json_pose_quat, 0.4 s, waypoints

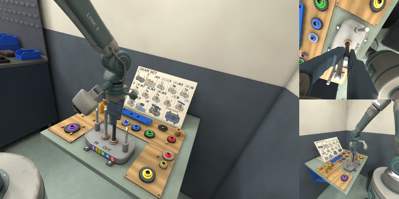R 350 -257 145, 0 -1 -100, -97 24 0, 14. Base. Camera -104 -390 503, 89 0 -45, 8 -98 16
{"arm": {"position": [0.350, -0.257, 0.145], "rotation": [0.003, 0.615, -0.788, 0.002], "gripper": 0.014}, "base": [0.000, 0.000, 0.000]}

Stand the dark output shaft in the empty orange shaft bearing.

{"arm": {"position": [0.350, -0.256, 0.144], "rotation": [0.003, 0.615, -0.788, 0.003], "gripper": 0.025}, "base": [0.000, 0.000, 0.001]}
